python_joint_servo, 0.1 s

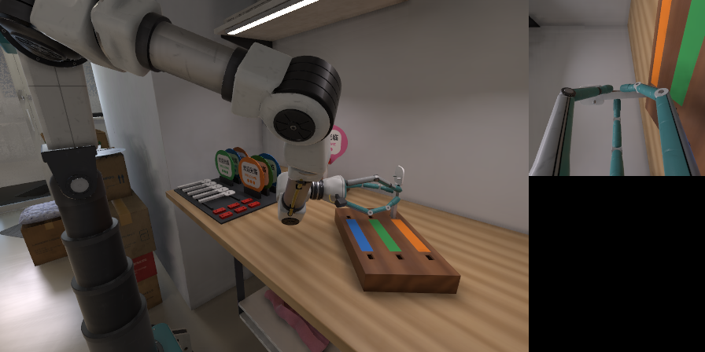R joints 64 48 -121 87 -14 -93 -8, 662 -473 940, 72 -69 -8, 31 42 -85, 19, tips 0 -15 199, 13 6 199, -15 9 199. Torso joints 453. Base. Camera -16 -716 1209, 61 73 -31, 75 -66 -4
arm.servo_j([1.112, 0.835, -2.117, 1.512, -0.246, -1.615, -0.146])
arm.gripper.move(0.019)
arm.move_thumb(0.000, -0.015, 0.199)
arm.move_index(0.013, 0.006, 0.199)
arm.move_middle(-0.015, 0.009, 0.199)
torso.move(0.453)
base.move(0.000, 0.000, 0.000)

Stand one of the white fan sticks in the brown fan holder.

arm.servo_j([1.110, 0.834, -2.117, 1.512, -0.247, -1.614, -0.145])
arm.gripper.move(0.016)
arm.move_thumb(0.000, -0.015, 0.200)
arm.move_index(0.011, 0.008, 0.199)
arm.move_middle(-0.013, 0.006, 0.199)
